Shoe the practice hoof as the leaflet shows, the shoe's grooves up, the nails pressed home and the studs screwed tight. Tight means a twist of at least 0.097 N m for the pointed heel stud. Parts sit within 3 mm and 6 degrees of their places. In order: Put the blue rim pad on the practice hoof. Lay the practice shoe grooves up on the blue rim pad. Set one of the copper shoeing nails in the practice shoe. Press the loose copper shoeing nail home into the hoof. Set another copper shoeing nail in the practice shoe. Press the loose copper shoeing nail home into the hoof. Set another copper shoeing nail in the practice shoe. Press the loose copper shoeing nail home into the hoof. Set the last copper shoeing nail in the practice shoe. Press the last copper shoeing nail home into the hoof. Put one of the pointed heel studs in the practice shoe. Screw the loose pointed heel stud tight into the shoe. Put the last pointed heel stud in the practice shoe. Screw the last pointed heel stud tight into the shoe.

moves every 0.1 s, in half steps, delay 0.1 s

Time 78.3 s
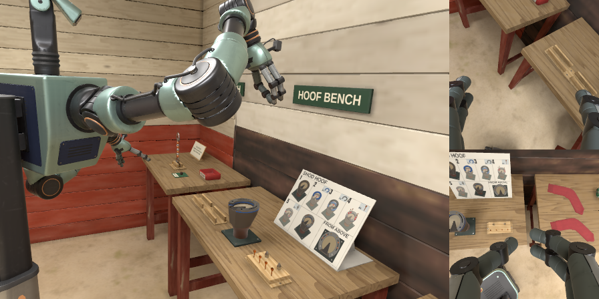C513 R534514460546588511543488411014t500483646i512515646m488515646e497509392 L390603598534574557594475476126t500575645i512426647m488426647e336605508

B498495519
B499497509
hold
hold
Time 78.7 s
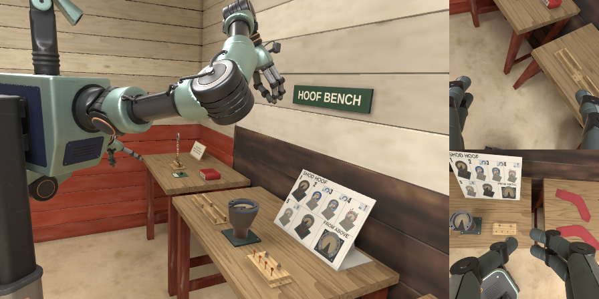C513 R535514467546588513548488413014t500483646i512515646m488515646e500509396 L384603597532574559595475480126t500575645i512426647m488426647e335605505

hold
hold
hold
hold
R495502503
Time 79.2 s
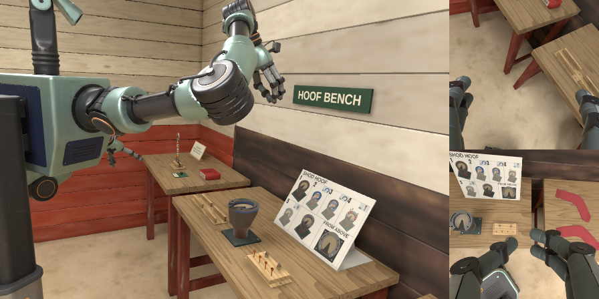C513 R534514467546588513548488413014t500483646i512515646m488515646e500510396 L384603597532574559595475480126t500575645i512426647m488426647e335605505

R493506513503496501500
R493514524505492504500
R491522537507490508500
R488532548508488510500
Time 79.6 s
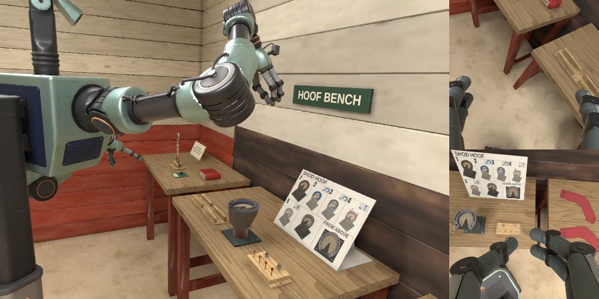C513 R534516470543589517551491414014t500483646i512515646m488515646e501511396 L384603597532574559595475480126t500575645i512426647m488426647e335605505

R483540560510486510500
R476546568514484513500
R469554576517484518500
R462560580519482522500
